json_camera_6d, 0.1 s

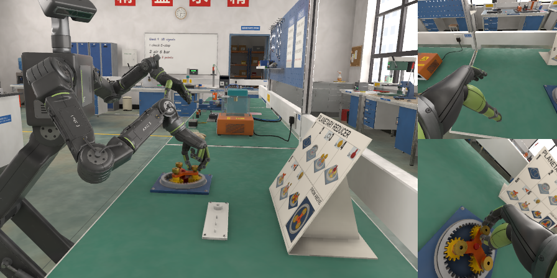R -47 94 1200, -1 98 22, 100 2 0, 19, tips 15 29 124, 24 63 125, 6 63 125, -10 41 58, -22 40 52. L -143 -179 1596, 17 93 -34, -95 5 -32, 96, tips 15 12 123, 21 -106 124, 4 -106 125, -13 -107 122, -28 -104 102. Base. Camera 399, 2 -98 -20
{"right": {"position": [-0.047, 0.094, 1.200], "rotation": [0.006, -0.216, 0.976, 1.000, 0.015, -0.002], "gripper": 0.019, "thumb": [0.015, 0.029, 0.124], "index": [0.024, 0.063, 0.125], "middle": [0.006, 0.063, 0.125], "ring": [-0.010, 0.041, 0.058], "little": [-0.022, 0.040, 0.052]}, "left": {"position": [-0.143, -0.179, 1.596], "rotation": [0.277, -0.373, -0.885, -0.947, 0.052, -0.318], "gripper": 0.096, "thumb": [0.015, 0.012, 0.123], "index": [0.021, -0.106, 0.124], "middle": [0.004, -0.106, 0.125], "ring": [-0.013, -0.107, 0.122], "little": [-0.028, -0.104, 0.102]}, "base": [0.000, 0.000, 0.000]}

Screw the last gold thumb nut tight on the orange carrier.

{"right": {"position": [-0.046, 0.093, 1.200], "rotation": [0.013, -0.205, 0.979, 1.000, 0.019, -0.009], "gripper": 0.024, "thumb": [0.014, 0.026, 0.124], "index": [0.024, 0.067, 0.125], "middle": [0.006, 0.067, 0.125], "ring": [-0.010, 0.040, 0.059], "little": [-0.022, 0.040, 0.053]}, "left": {"position": [-0.143, -0.179, 1.597], "rotation": [0.277, -0.373, -0.886, -0.947, 0.053, -0.318], "gripper": 0.096, "thumb": [0.015, 0.012, 0.123], "index": [0.021, -0.106, 0.124], "middle": [0.004, -0.106, 0.125], "ring": [-0.013, -0.107, 0.122], "little": [-0.028, -0.104, 0.102]}, "base": [0.000, 0.000, 0.000]}
